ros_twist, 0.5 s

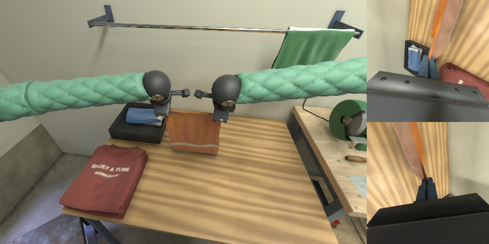R 675 -139 1106, 52 -7 -85, 84 -12 53, 3. L 705 65 1106, 53 -8 -84, -84 12 -54, 3. Base. Head 0 41. Camera 149 0 1532, 75 0 -66, 0 -100 0

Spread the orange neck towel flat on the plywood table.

right_twist: {linear: {x: -0.119, y: 0.018, z: -0.128}, angular: {x: 0.02, y: 0.22, z: 0.00}}
right_gripper: {position: 0.000}
left_twist: {linear: {x: -0.119, y: 0.018, z: -0.128}, angular: {x: 0.03, y: 0.23, z: 0.01}}
left_gripper: {position: 0.000}
cmd_vel: {linear: {x: 0.000, y: 0.000}, angular: {z: 0.000}}
head: {pan: 0.00, tilt: 0.00}
